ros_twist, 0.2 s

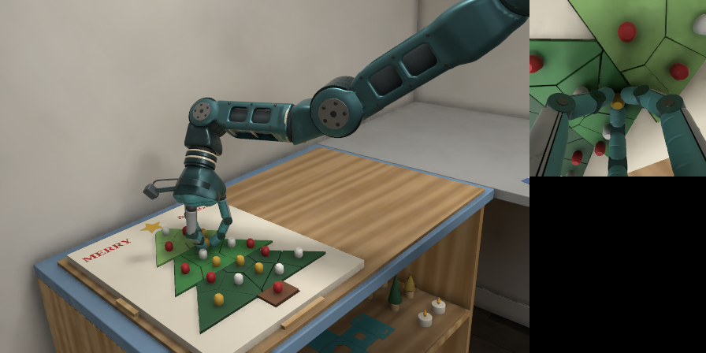R 531 298 44, 1 0 -100, 50 -86 0, 10, tips 0 -13 151, 11 6 152, -12 7 152. Base. Camera -279 785 566, 72 -58 -39, -64 -76 -6

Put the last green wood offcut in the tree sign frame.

twist: {linear: {x: 0.000, y: 0.000, z: 0.000}, angular: {x: 0.00, y: 0.00, z: 0.00}}
gripper: {position: 0.007}
thumb: {thumb_x: 0.000, thumb_y: -0.056, thumb_z: 0.028}
index: {index_x: 0.079, index_y: 0.045, index_z: 0.049}
middle: {middle_x: -0.074, middle_y: 0.041, middle_z: 0.044}
cmd_vel: {linear: {x: 0.000, y: 0.000}, angular: {z: 0.00}}
